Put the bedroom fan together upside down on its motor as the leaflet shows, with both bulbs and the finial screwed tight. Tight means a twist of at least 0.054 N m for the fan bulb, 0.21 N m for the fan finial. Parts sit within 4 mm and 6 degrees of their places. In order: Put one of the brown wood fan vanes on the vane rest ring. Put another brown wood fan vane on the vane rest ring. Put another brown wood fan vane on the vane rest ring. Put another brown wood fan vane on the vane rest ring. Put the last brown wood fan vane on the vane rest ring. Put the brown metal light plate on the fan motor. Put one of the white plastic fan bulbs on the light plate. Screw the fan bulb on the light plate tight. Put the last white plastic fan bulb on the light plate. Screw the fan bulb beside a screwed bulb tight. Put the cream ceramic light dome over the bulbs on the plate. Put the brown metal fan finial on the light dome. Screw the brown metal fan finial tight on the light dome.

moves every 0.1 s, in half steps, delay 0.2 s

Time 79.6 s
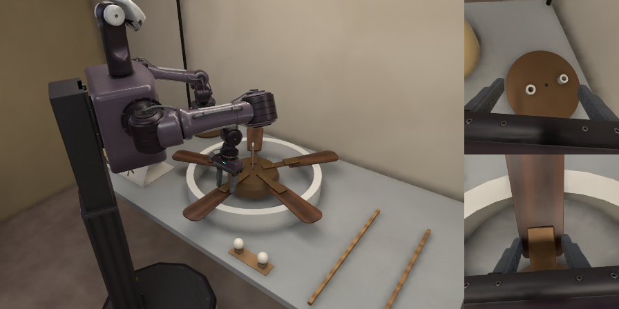C532 R485714527486598484424500564058e513609477 L452705683487574566589479540110e390630634

L496544483480488504500e541498501
L496544483479486506500e547496501
L493538486479484506500e554492499
L492526493482480506500e558488497
L490512502486478507500e559482495
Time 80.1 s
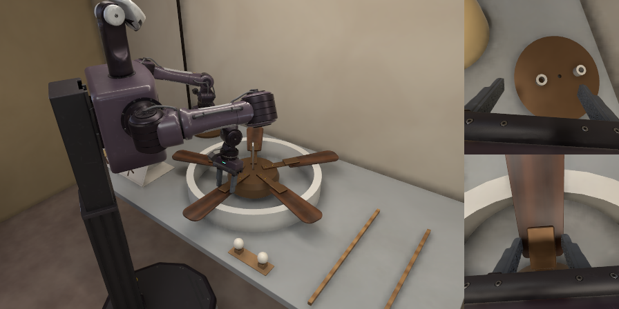C532 R485714527486598484423500564058e513609477 L451716680478583551585491552110e400629634

L492496512489478507500e558474494
L494480519495478503500e551472493
L496468523499480502500e548472494
L498466524500482500500e543476492
L499468523501484498500e533478492
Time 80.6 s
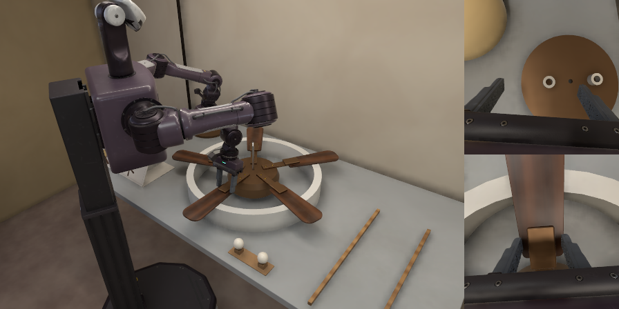C532 R485714527486598484424500564058e513609477 L449716683465587536573501569110e414622633

L498476514501490498500
L499488504
L498496499502498501500
hold
hold
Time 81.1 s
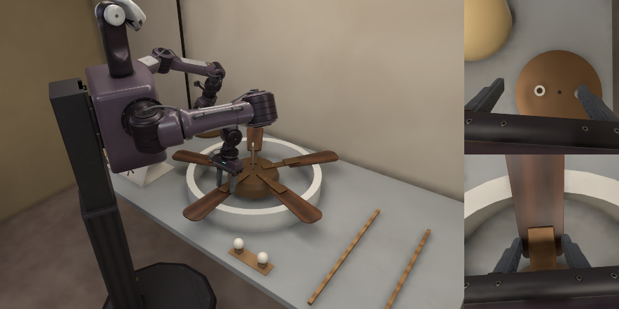C532 R485714527486598484423500564058e513609477 L449710688462587532566500576110e418619632

hold
R498492496501498498500
R499482492501494498500 L495500496500500500460
R503472481503484503500 L495500496500500500460
R503468469507468504497 L497498495501502498460
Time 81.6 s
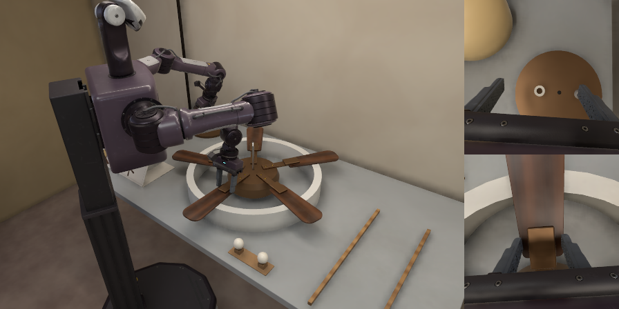C532 R485712527487598484423500563058e513607476 L449710688462586533565500576110e418619632

R507470448510448503500
R510478430512432505500 L498498496500500500460
R514492420513420506500 L498500496500500500460
R515506415515412505500e497472418 L500500497500500500473
R513512414515408505500e491476418 L498500499
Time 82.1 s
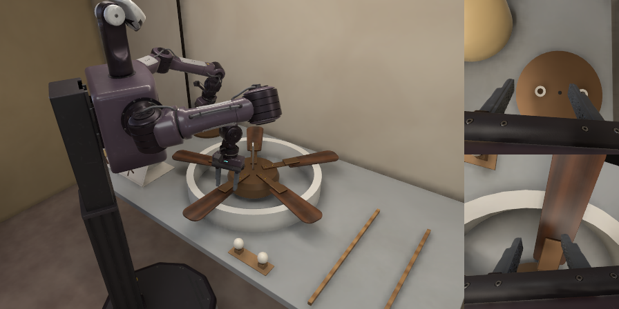C532 R487705514490599487403493522055e515599460 L449710687462587533566500575066e417619632

R513512414513406503500e488506400
R513512414511406502500e481538381
R513514411510408501500e468542372
R515512412511410499500e451524382
R514512417510410498500e441514391
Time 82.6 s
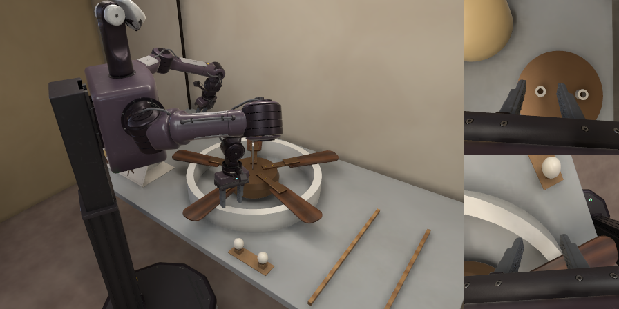C532 R492707490495600493422492438055e510603429 L449710687462587533566500575046e417619632

R510512427507418498500e434524399
R509510437505428497500e429540410
R508508451504448498500e440534432
R505506467501466498500e453522460
R502504483501482498500
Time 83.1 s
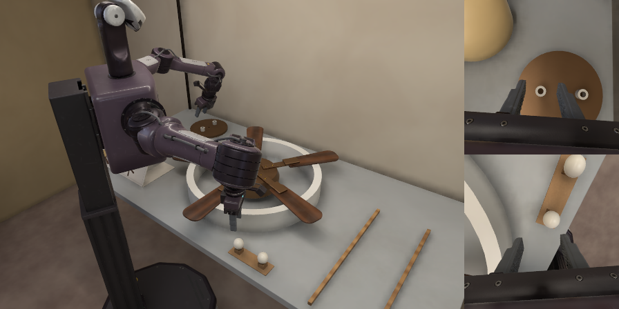C532 R495710470499600499486499401055e492611403 L449710687462587533566500575046e417619632

R500504494
hold
hold
hold
hold
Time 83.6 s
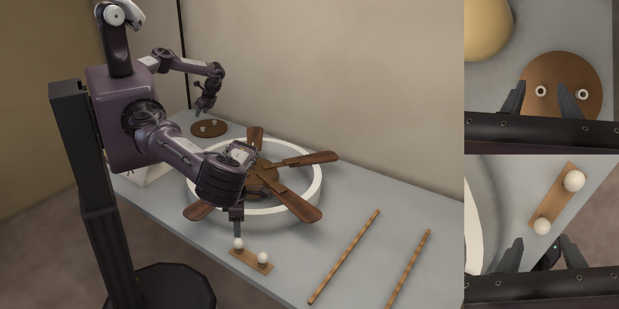C532 R496710467500600500497500400055e489613400 L449710687462587533566500575046e417619632

L498510499
L498522499
L500536497
L498550499
L498558499
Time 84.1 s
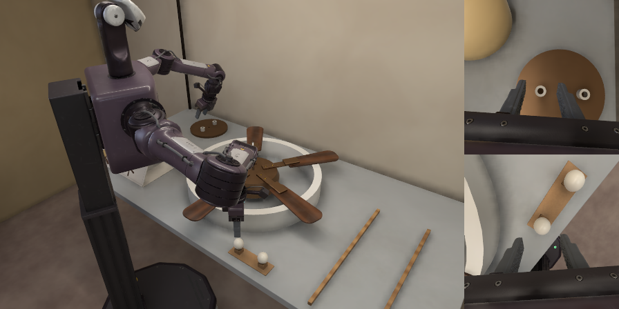C532 R496710467500600500497500400055e489613400 L449714687462587533566500575046e419621631

L498558499
L501550498
L500540497
L498530499
L498522499
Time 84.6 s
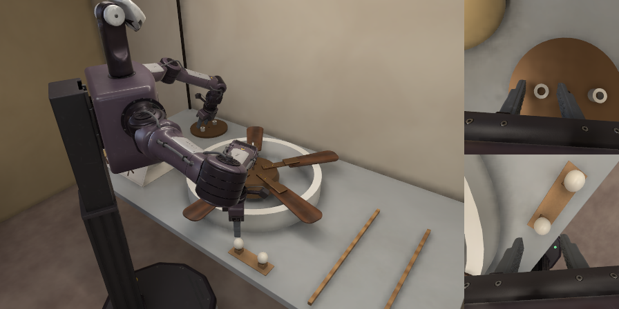C532 R496710467500600500497500400055e489613400 L449729687462587533566500575046e425630627

L498516499
L497510497
L498504499
hold
hold
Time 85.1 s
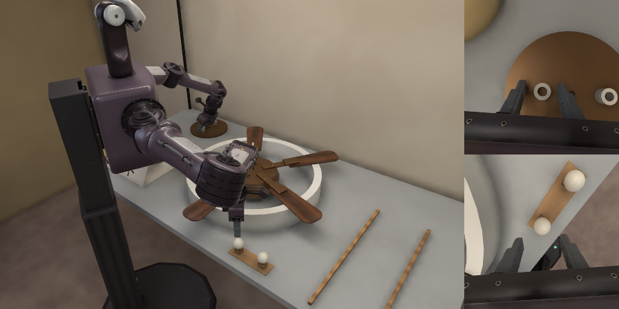C532 R496710467500600500497500400055e489613400 L449733687462587533566500575046e427633626

L498500499500500500460
L498500499500500500460
L498500496500500500460
hold
L498500499
L498500499501500498465
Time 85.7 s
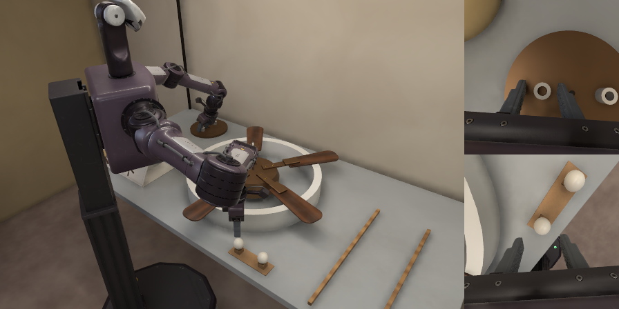C532 R496710467500600500497500400055e489613400 L449733687462587533566500575035e427633626

hold
hold
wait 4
L498492499
L498478499
L500454497500500500500
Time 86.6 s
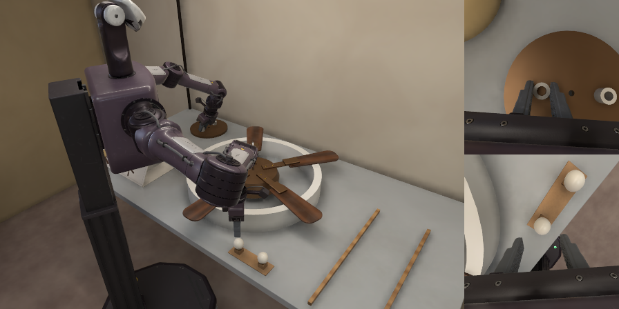C532 R496710467500600500497500400055e489613400 L449732687462587533566500575024e426633626

L501432493
L505408485501504498500e467438527
L510396477501508498500e461432524
L516396463501512498500e469430518
Re503502503 L523406449502518501500e481424507
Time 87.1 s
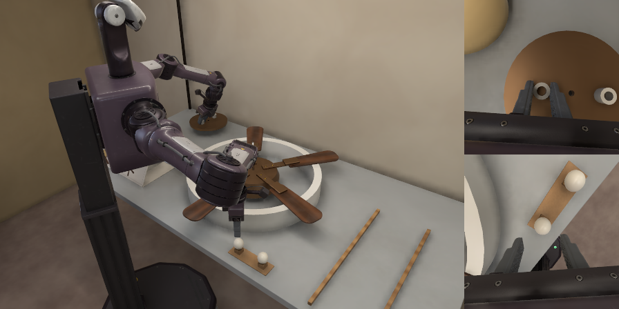C532 R496710468500600500497500400055e489613400 L450715685463587533568500574024e417619632

L530420431502524501500e493420499
L536436415500528500500e501424493
L538450406500532500500e506438490
L541458400500536500500e515446486
L545462396500536500500e527450481
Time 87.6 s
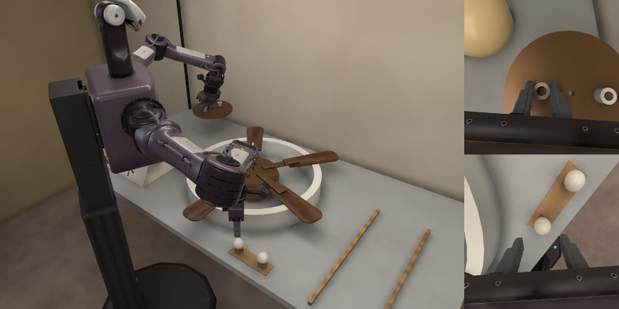C532 R496710467500600500497500400055e489613400 L458693668472587541582500557024e413600632

L546466397500536500500e532456478
L547468396501536498500e536460476
L547468396501536498500e542458470
L546468394500538500500e549446458
L546468394500538500500e553438445
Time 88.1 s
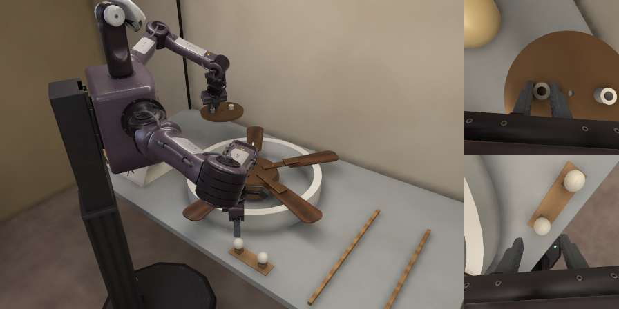C532 R496710467500600500497500400055e489613400 L471684640487587548597500526024e421588627

L546468394500536497500e547442443
L546468394500536497500e544450440
L546468394498536499500e541452437
L546468394498536499500e536458436
L546468394500536497500e532456430
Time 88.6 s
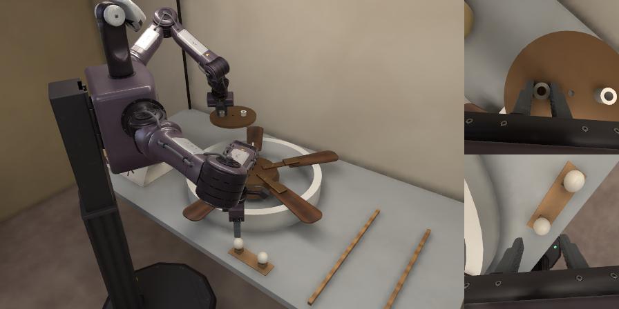C532 R496710467500600500497500400055e489613400 L485675611505587550600500490024e434573611

L545470396500536497500e529462430
L542480399500536500500e530478441
L539492402498534499500e531494448
L535510417500530497500e532504456
L526522436500524497500e531512464
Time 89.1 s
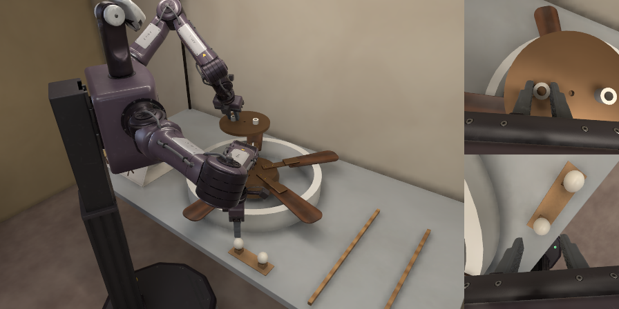C532 R496710467500600500497500400055e489613400 L498668582521587545590501457024e444565593

L515530461498514499500e525516477
L507532480497506497500e519516487
L501522493
L498510499498502499500
hold
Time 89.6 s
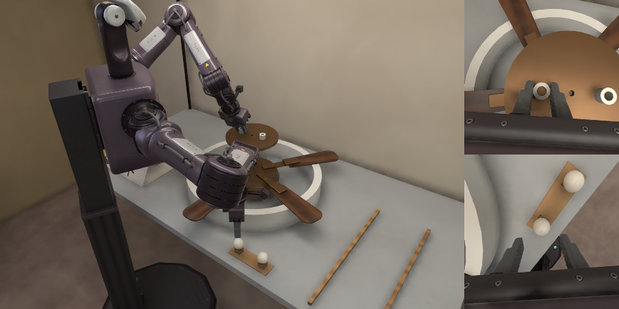C532 R496710467500600500497500400055e489613400 L504675569528587541582500443024e451569587

L497500500500500497500
hold
hold
hold
hold
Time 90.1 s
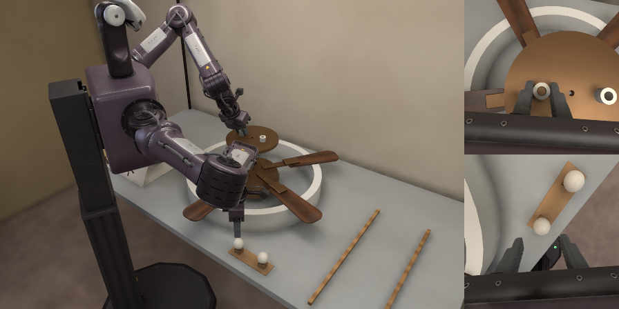C532 R496710467500600500497500400055e489613400 L504676569528587541582500443024e451570587

L495498503
hold
L497500503
hold
hold
L498498499
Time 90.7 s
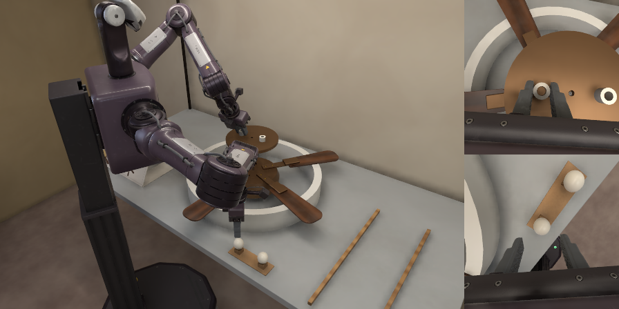C532 R496710467500600500497500400055e489613400 L504676570528587541582500443024e451570587

L500502497
L501506496
L501508498
L500508500
L497510500
L496510499
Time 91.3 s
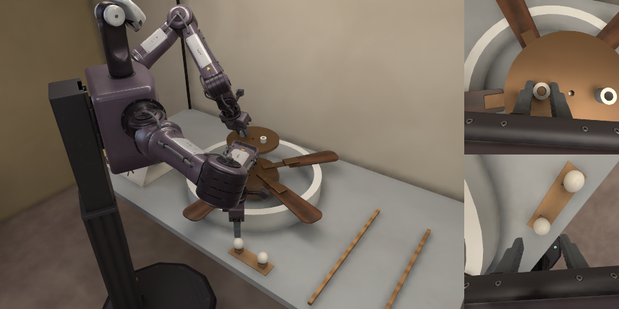C532 R496710467500600500497500400055e489613400 L504677569528587541582500443024e452571587

L496496502
hold
hold
hold
hold
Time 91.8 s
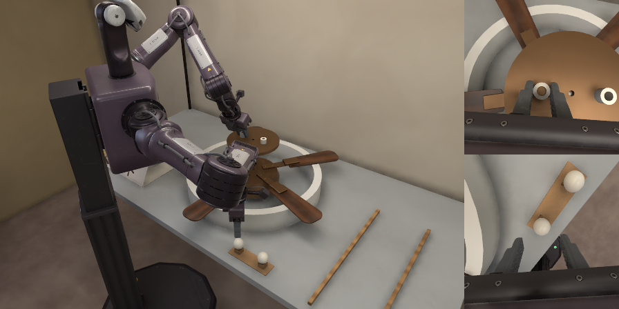C532 R496710467500600500497500400055e489613400 L504678569528587541582500443024e452571587

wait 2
L497502500
L497504500
L497506500
L497506500
L497506500
